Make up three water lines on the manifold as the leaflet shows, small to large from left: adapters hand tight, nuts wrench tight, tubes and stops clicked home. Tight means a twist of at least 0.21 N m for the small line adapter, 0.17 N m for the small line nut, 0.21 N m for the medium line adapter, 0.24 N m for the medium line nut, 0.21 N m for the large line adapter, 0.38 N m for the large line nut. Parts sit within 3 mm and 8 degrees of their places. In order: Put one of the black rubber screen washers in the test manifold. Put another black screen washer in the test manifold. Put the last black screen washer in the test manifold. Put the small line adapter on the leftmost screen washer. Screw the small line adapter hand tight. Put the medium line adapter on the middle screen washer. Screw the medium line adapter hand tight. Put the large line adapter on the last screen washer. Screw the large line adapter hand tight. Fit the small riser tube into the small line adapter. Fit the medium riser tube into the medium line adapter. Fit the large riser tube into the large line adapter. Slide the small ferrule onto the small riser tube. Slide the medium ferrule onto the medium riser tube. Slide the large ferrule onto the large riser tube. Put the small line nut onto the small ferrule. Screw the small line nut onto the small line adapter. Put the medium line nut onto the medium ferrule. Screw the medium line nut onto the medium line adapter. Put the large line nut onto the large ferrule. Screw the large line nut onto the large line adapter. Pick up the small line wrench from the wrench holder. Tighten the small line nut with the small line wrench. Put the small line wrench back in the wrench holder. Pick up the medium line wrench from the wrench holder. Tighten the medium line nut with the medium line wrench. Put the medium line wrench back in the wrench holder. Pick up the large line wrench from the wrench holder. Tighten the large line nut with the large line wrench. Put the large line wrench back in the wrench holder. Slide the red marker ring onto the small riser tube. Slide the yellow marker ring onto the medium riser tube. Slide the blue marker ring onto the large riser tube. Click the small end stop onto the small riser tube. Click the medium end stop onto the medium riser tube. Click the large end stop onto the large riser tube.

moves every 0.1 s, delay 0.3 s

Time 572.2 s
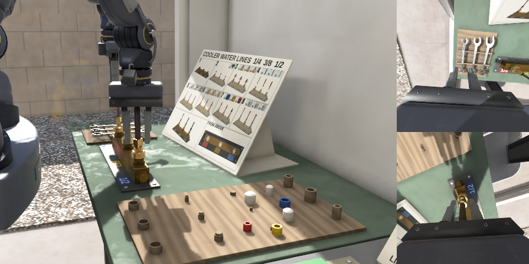C515 R467566471500600500401500488031e444447428 L433550580500600500536500407024e391447530

R499500499500447500500
R500499499501447500500e521506487
R500499499501446500500
R499499498500446500500
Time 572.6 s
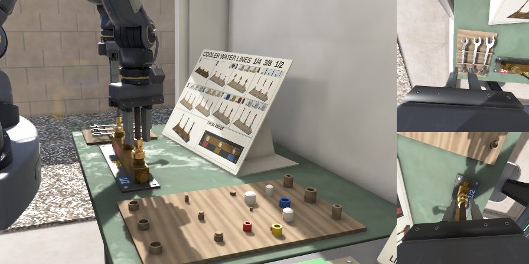C515 R467566471500600500433500426031e452448423 L433550580500600500536500407024e391447530

R499500499500446500500
R500500499500446500500
R500499499500446500500
R499499499500447500500e518511490
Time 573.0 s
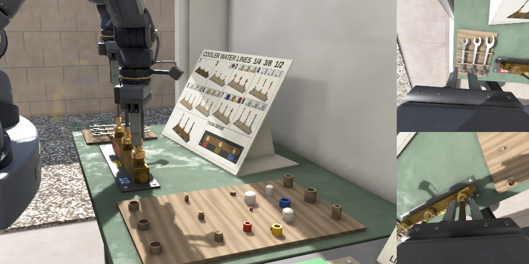C515 R467566471500600500506500400031e460450418 L433550580500600500536500407024e391447530

R499500499500446500500
R499500499500445500500
R500499499500445500500
R500499499500446500500
